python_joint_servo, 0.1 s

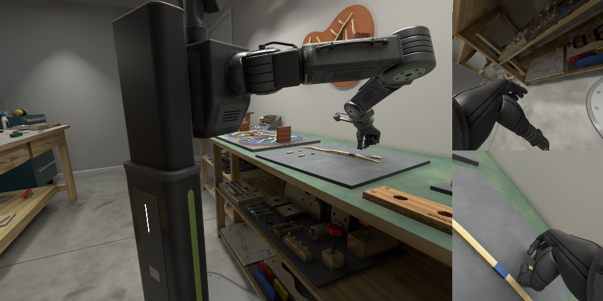R joints 101 64 -122 99 53 -47 70, 563 -365 822, -1 0 -100, 96 -27 -1, 9, tips 15 24 90, 15 55 91, 5 36 62, -8 34 56, -18 33 50. L joints 8 43 -112 78 135 69 -31, 128 288 436, 6 5 -100, -98 -21 -7, 81, tips 13 10 103, 18 -89 104, 3 -90 105, -11 -90 102, -24 -88 86. Torso joints 640. Base. Camera -441 -506 1035, 75 63 -22, 63 -77 -5
right.servo_j([1.758, 1.120, -2.137, 1.733, 0.931, -0.827, 1.227])
right.gripper.move(0.009)
right.move_thumb(0.015, 0.024, 0.090)
right.move_index(0.015, 0.055, 0.091)
right.move_middle(0.005, 0.036, 0.062)
right.move_ring(-0.008, 0.034, 0.056)
right.move_little(-0.018, 0.033, 0.050)
left.servo_j([0.131, 0.756, -1.952, 1.366, 2.351, 1.197, -0.545])
left.gripper.move(0.081)
left.move_thumb(0.013, 0.010, 0.103)
left.move_index(0.018, -0.089, 0.104)
left.move_middle(0.003, -0.090, 0.105)
left.move_ring(-0.011, -0.090, 0.102)
left.move_little(-0.024, -0.088, 0.086)
torso.move(0.640)
base.move(0.000, 0.000, 0.000)

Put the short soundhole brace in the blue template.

right.servo_j([1.752, 1.192, -2.145, 1.658, 1.007, -0.716, 1.024])
right.move_ring(-0.008, 0.034, 0.055)
left.servo_j([0.132, 0.756, -1.952, 1.365, 2.351, 1.196, -0.544])
